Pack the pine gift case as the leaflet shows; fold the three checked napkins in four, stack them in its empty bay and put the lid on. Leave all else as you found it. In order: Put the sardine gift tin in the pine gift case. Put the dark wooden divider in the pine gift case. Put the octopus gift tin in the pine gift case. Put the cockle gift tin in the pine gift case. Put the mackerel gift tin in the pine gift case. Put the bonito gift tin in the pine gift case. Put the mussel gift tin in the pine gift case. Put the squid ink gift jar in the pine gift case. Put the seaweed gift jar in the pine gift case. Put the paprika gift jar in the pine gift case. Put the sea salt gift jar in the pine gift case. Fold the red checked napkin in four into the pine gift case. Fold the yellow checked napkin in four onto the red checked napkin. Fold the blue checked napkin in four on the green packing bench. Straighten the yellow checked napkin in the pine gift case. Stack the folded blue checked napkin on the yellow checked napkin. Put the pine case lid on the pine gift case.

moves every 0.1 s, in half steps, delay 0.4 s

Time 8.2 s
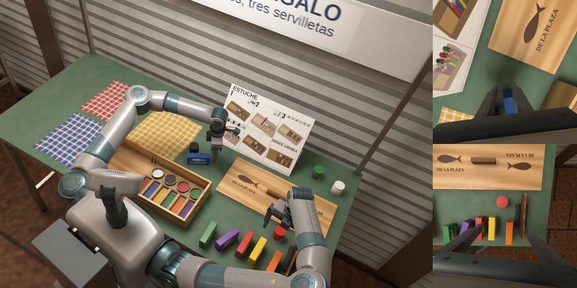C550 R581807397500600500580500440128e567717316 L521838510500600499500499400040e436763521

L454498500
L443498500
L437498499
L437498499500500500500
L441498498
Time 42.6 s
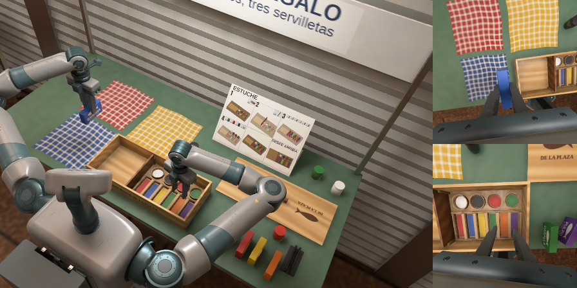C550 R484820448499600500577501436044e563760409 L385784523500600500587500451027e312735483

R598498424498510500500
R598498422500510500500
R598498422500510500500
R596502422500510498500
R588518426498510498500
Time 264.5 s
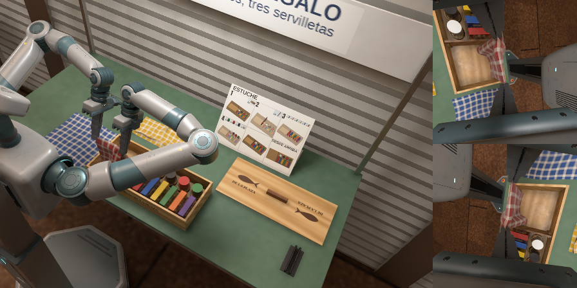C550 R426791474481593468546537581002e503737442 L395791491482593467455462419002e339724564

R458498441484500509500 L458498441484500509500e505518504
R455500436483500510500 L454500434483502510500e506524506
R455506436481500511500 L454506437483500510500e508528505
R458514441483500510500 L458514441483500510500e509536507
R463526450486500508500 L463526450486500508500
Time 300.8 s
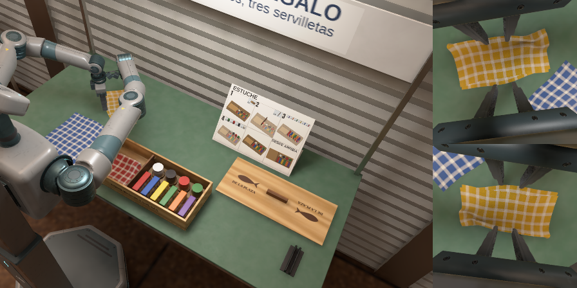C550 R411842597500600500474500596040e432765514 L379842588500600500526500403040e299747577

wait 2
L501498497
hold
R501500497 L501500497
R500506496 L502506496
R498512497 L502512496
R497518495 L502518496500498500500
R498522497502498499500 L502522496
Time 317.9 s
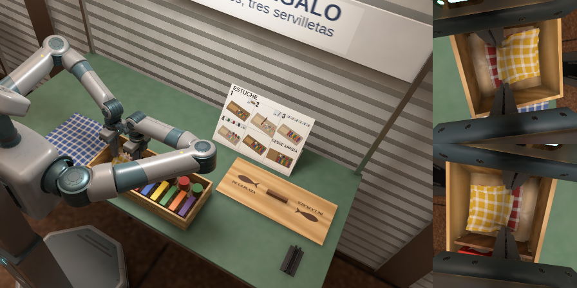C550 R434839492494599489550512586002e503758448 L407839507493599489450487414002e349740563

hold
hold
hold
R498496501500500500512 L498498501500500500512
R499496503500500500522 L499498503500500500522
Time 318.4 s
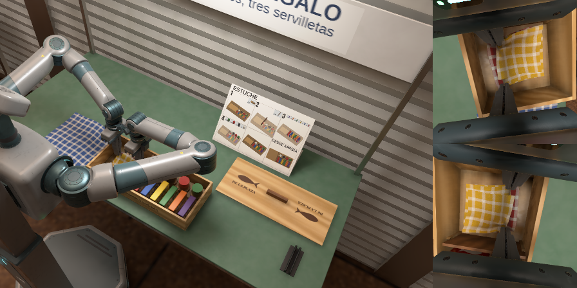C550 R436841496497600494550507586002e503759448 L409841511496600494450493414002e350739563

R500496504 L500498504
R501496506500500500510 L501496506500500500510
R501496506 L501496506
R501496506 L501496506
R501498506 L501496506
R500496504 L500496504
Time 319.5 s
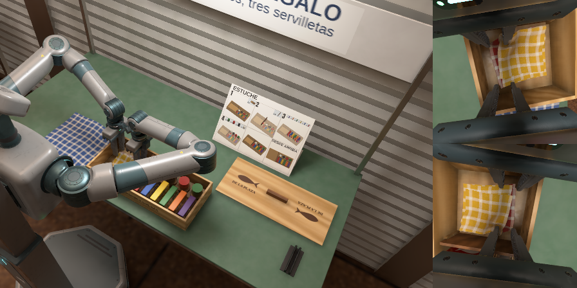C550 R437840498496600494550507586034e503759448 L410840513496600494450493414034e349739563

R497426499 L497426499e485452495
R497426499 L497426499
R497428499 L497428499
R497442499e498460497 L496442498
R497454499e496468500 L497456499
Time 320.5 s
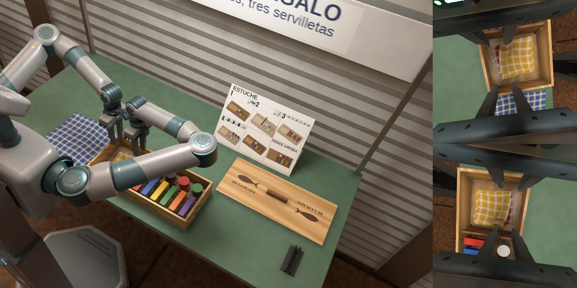C550 R437819498496600494550507586037e503746446 L410819513497600495449494414037e345725561

R489498502502500499508 L489498502500500500508
R478498506 L479498508
R461496513 L461498516
R445496521502500496500 L445500525501500497500
R427494529504500495500 L424500536502500496500e426490528
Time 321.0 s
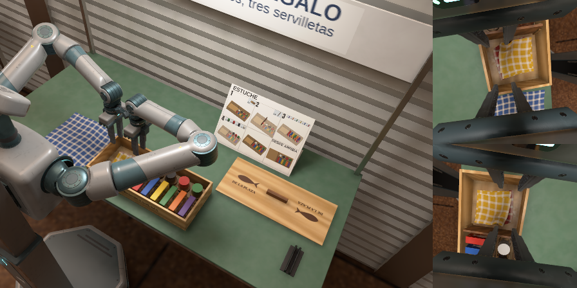C550 R437818498496600494550507586037e503745446 L410818513496600495450493414038e345725561

R412494536505500497500 L409500542503500498500e410490532
R401494540505500497500 L396500548503500498500e398494532
R394494541507500496500 L389500549503500498500e387498532
R391496539 L389502552503500498500
R387498536 L387502553506500499500
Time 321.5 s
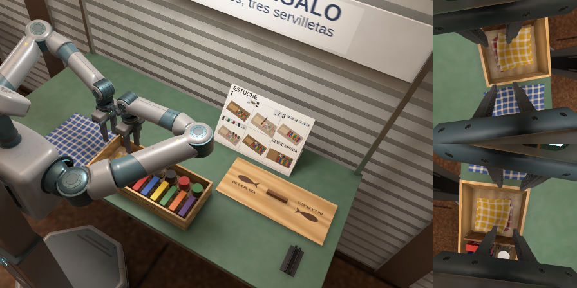C550 R430818501498600496550505586045e499744455 L402818517497600495449494414045e337724565

R387502532503500501500 L388504550
R387506529503500501500 L387506548504500500500
R392510526 L387512545e368518508
R400514524 L388518543502500499500e368524501
R416520519 L389526540e368530497
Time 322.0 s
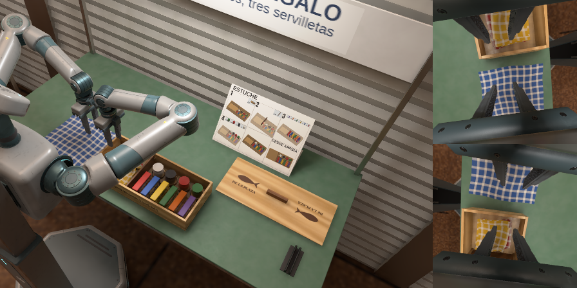C550 R406817510500600499551500586045e486741477 L378818528500600498449498414045e313723571

R434526514 L391532539e369538491
R454536509 L391536536
R472544503 L393536535
R487550501e485532514 L400536531
R495552499 L411534529
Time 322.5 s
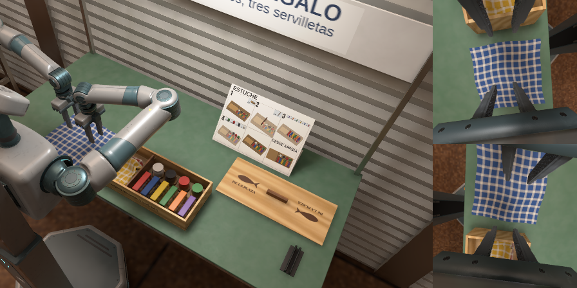C550 R386820515501600500551500586045e468741494 L355822537501600500449500414045e285727572

R499554498 L431538520
R501554497 L451542515
R502554499 L472550507e482528497
R502552499 L488552503
R501544497 L497546499
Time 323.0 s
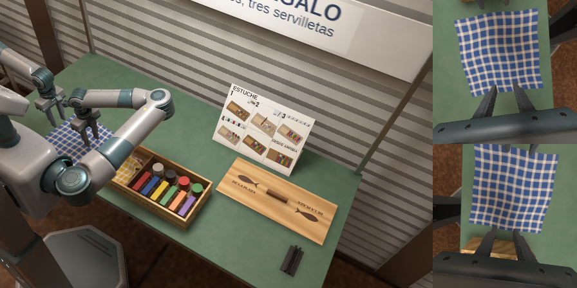C550 R380828516500600500551500586045e462747499 L336829544501600499449500414045e258736567

R501534497 L501536497
R501520497 L501520497
hold
hold
L501498497
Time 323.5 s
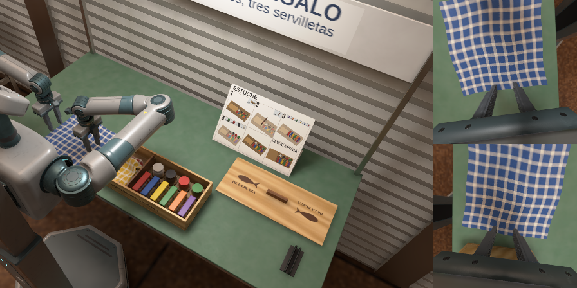C550 R380839516500600500551500586045e462755500 L329839546500600500449500414045e252743565

hold
hold
hold
hold
R504498495 L504498495
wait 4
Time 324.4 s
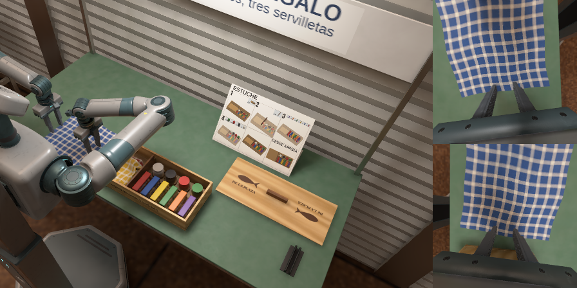C550 R380842516500600500551500586045e462757500 L329842546500600500449500414045e253744566

R501506497 L501504497
R501512497 L501512497
R501520497 L501520497
R502522499 L501522497
R502520499 L502520499
R501516497 L502516499e502520503
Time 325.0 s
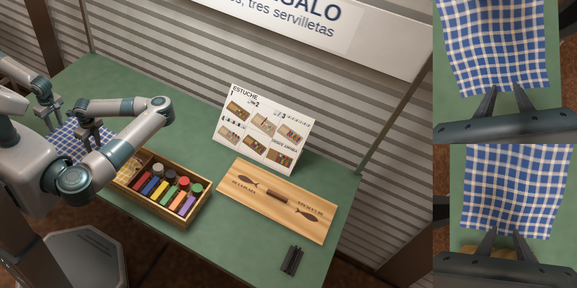C550 R381843516500600500551500586045e462757500 L330842546500600500449500414045e253744566

R501514497 L501512497e501524502
R501512497 L501510497e496530500
hold
hold
hold
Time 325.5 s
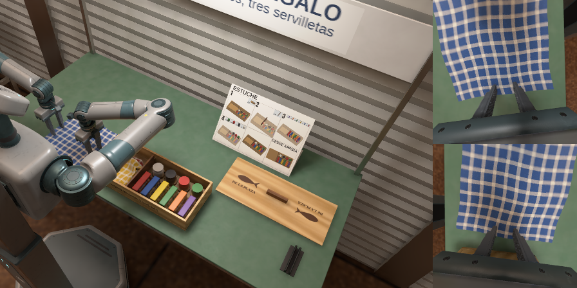C550 R381847516500600500551500586045e462760500 L330847546500600500449500414045e254747567

hold
R501504497500500500494 L501502497500500500494
hold
hold
hold
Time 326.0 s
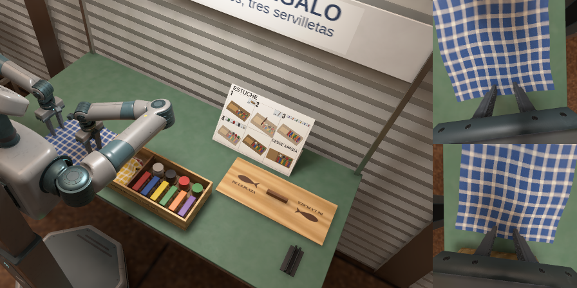C550 R381847516500600500550500586045e462761500 L330847546500600500449500414045e253750567

R502504499500500500494 L499502498500500500494
hold
R502504499500500500494 L499502498500500500494
hold
R501504497500500500494 L501502497500500500494
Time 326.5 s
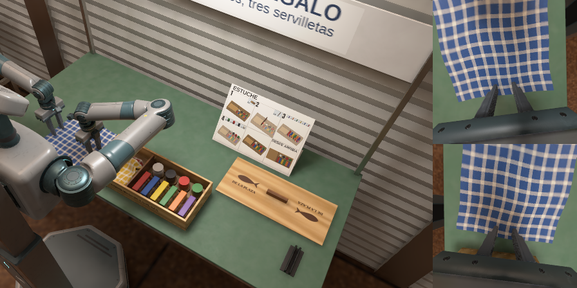C550 R381847516500600500550500586034e462761500 L330847546500600500449500414034e254751567

hold
R501504497500500500494 L501502497500500500494
hold
R501504497501500502494 L499502498500500500494
hold
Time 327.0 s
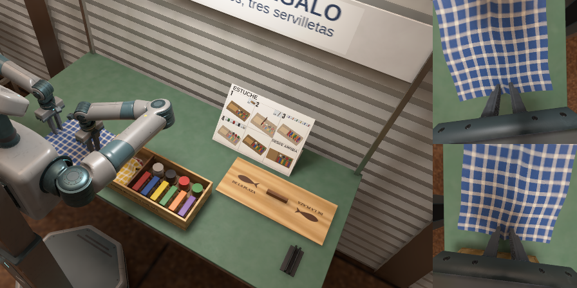C550 R381847516500600500550500586023e462761500 L330847546500600500449500414023e253751567

R501504497500500500497
hold
R501504497500500500497 L501502497500500500496
hold
R502504499500500500497 L502504499500500500497
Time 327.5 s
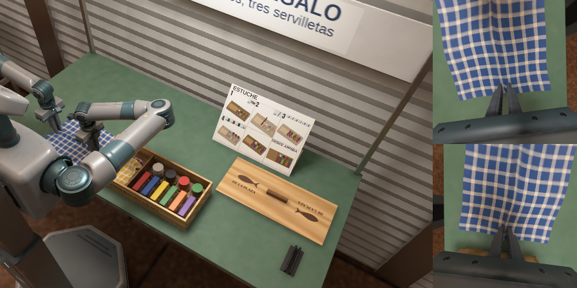C550 R381847516500600500550500586011e462761500 L330847546500600500449500414012e253751567

hold
L499502498500500500497
hold
hold
L499502498500500500504
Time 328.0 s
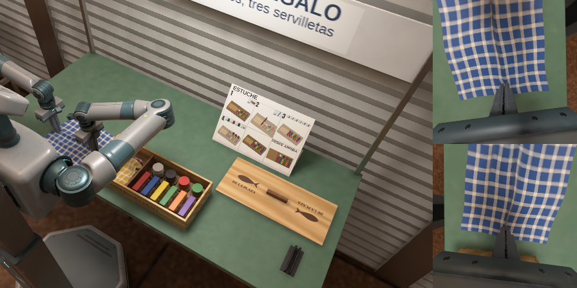C550 R381847516500600500550500586002e462761500 L330847546500600500449500414002e254751567

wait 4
R502500499 L500498500
R502492499 L500492500
R502482499 L500480500
R502470499 L501468497
R502462496 L501460497
R502458496 L501458497
R502458499 L502458499
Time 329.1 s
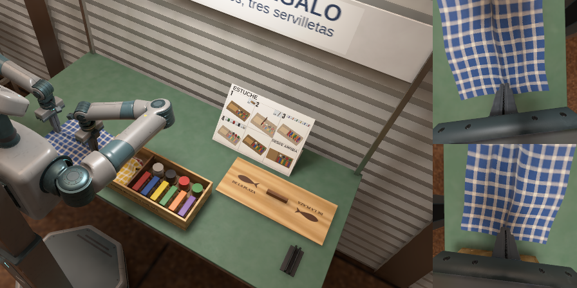C550 R381847516500600500550500586002e462761500 L330847546500600500449500414001e253751567

R502458499 L502458499
R501458497 L502458499
R501458497 L501458497
R502458499 L502458499
R502458499500502500500 L503458501e500476496
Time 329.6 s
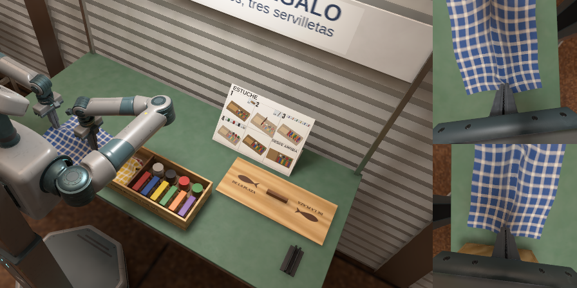C550 R381840516500600500550500586002e462756500 L330840546500600500449500414001e252747566

R502458499 L501458502e499472494
R501458502 L502456503
R501454502500502500500 L503452505500502500500
R500450504 L504448507500504500500
R500444504500504500500e499456494 L504446511
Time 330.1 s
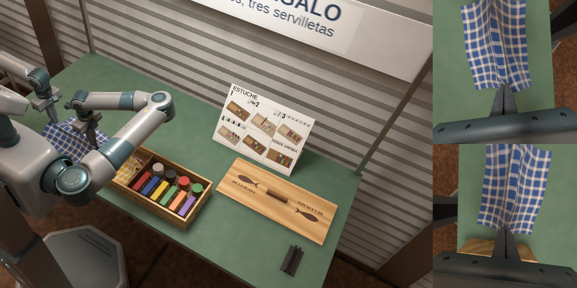C550 R381831517500600500551500586002e463750499 L330831547500600500449500414001e250743565

R501444506500504500500e499458494 L505444513501504502500
R501446506500506500500 L507446519501506502500
R501448509500508500500 L509448523501508502500
R498456513500512500500 L510456533500512500500
R493466516500514500500 L510464541500514500500
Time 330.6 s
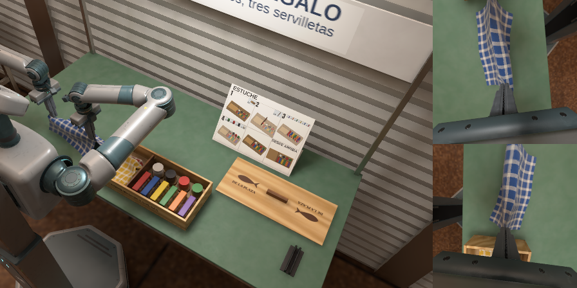C550 R381823518500600500552500585002e463744498 L331822548500600500448500415001e249737563

R488476519498518501500 L512474551498518501500
R486480524498520501500 L516480558499522503500
R486486527498526501500 L518486566499524503500
R483490531499528503500 L522490573499528503500e526496513
R480494533499530503500 L522492577501530502500e530494512
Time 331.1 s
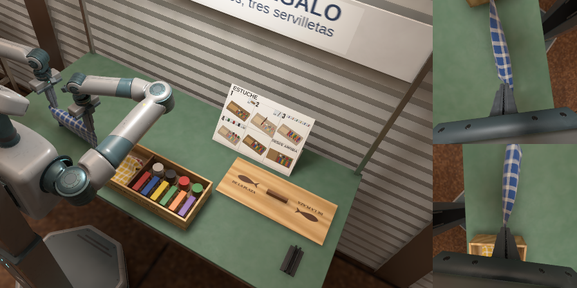C550 R381812521500600500558500581002e462736498 L333812555500600499442500419001e249733562

R477494537499530503500 L522494580501532502500
R474496539499532503500 L524494581501532502500
R475496540499534503500 L524496581499532503500
R473498541499534503500 L527498582499532503500
R473498544499534503500 L529498580499532503500
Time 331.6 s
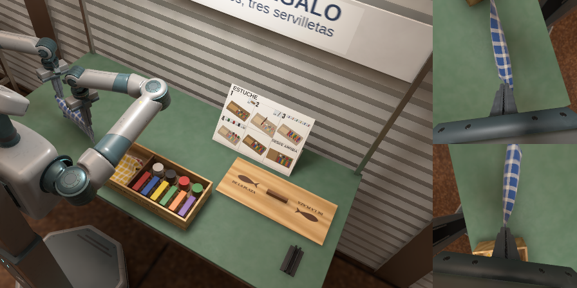C550 R377810527498600498572502569002e458735500 L336810570498600498428497431001e253733564

R470498543499532503500 L530498578501532502500e553502520
R470498543499532503500 L530496575501532502500e554496517
R472496542499530503500 L529496569501530502500
R474496539499528503500 L527496561501528502500
R478496534502522503500 L522498550501524502500
